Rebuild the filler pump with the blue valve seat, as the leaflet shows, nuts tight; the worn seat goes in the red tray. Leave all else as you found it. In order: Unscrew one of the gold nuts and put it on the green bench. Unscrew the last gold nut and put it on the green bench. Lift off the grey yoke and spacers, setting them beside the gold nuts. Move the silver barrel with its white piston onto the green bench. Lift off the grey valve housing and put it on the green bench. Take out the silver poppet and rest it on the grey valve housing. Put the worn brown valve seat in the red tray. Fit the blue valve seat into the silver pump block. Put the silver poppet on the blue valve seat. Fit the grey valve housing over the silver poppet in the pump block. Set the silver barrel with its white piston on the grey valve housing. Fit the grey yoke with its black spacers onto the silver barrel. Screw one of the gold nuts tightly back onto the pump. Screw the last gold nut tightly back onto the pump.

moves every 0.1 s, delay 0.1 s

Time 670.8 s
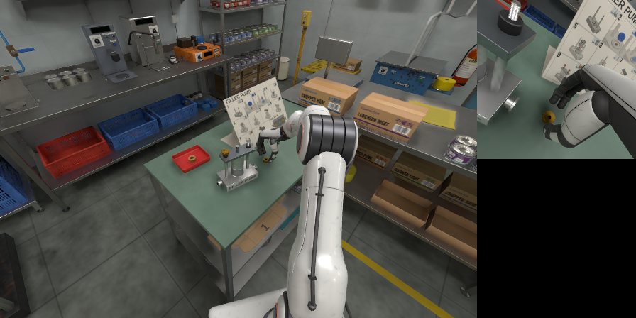C543 R536680448499600501447498585044t521534676i533599678m509600678r486557594l469555585e542568332 E487542

R500507499
R500502499
hold
Rt500502500i501497500m500497500
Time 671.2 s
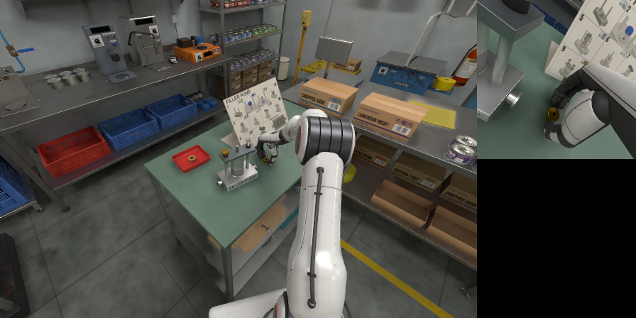C543 R536683448500600501447499585044t521534676i533599678m509600678r486557594l469555585e542568333 E487542

Rt500504500i501495500m500495500
Ri500495500m500495500
Rt500504500i500495500m500495500
Rt500503500i500495500m500495500
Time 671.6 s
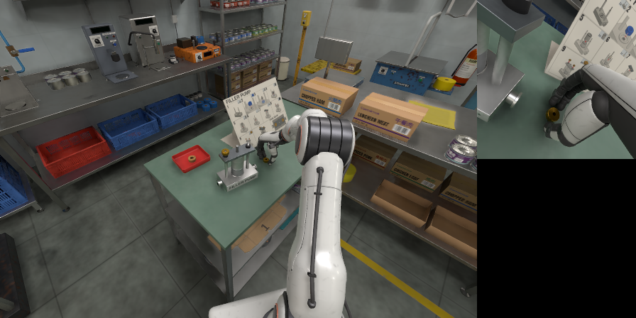C543 R536683448500600501447499585037t521537676i534594678m509595678r486557594l469555585e542568333 E487542

Rt500503500i500495500m500495500
Rt500504500i500495500m500495500
Rt500504500i500495500m500495500
Rt500504500i500495500m500495500
